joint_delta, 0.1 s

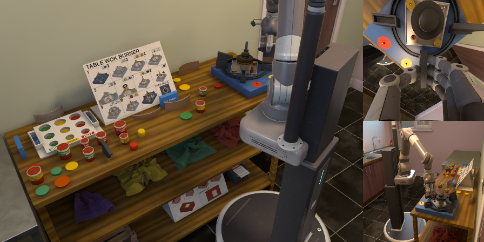R joints 57 19 3 100 -20 68 -14, 375 -442 190, 4 -5 -100, 52 -85 6, 9, tips 0 -17 175, 30 15 178, 0 15 178, -30 15 178. Torso joints 742. Base. Camera -421 1128 1010, 54 -59 -60, -75 -65 -4

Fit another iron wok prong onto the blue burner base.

R501515494514513459522491t500512495i500494498m500493498r500493498 B500500500
